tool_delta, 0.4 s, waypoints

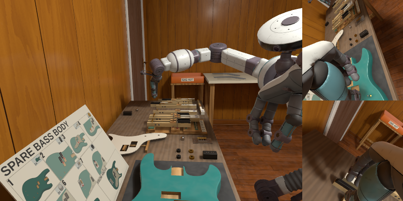R 9 393 1498, -2 100 0, 4 0 100, 19, tips 22 38 153, 34 78 155, 9 78 155. L 256 226 432, -28 94 -20, 22 -14 -97, 20, tips 21 -38 153, 34 -78 154, 9 -78 155. Base. Camera 490, -1 28 96, 100 4 0

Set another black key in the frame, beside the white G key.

R504507525500498508500t500499500i500500500m500500500 L500500500500500500501t500500500i500500500m500500500 B500500500
